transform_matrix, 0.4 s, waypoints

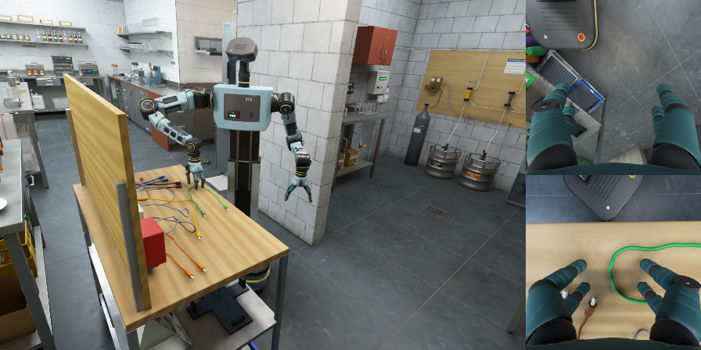R 273 -223 872, 0 0 -100, 75 66 0, 69, tips 19 -43 129, 19 43 129, -19 43 129, -19 -43 129. L 272 339 834, 0 0 -100, 0 100 0, 112, tips 19 66 131, 19 -66 131, -19 -66 131, -19 66 131. Base. Camera 1660 188 1540, -92 -3 -39, -6 100 5
right matrix: -0.657 0.754 0.002 0.273 0.754 0.657 0.000 -0.223 -0.001 0.001 -1.000 0.872; gripper: 0.069; thumb: 0.019 -0.043 0.129; index: 0.019 0.043 0.129; middle: -0.019 0.043 0.129; ring: -0.019 -0.043 0.129
left matrix: -1.000 0.000 -0.003 0.272 0.000 1.000 0.003 0.339 0.003 0.003 -1.000 0.834; gripper: 0.112; thumb: 0.019 0.066 0.131; index: 0.019 -0.066 0.131; middle: -0.019 -0.066 0.131; ring: -0.019 0.066 0.131
base: 0.000 0.000 0.000

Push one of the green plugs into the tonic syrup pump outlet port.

right matrix: -0.657 0.754 0.001 0.275 0.754 0.657 0.000 -0.225 -0.001 0.001 -1.000 0.874; gripper: 0.070; index: 0.019 0.043 0.130; ring: -0.019 -0.044 0.130
left matrix: -1.000 0.000 -0.003 0.272 0.000 1.000 0.002 0.339 0.003 0.002 -1.000 0.834
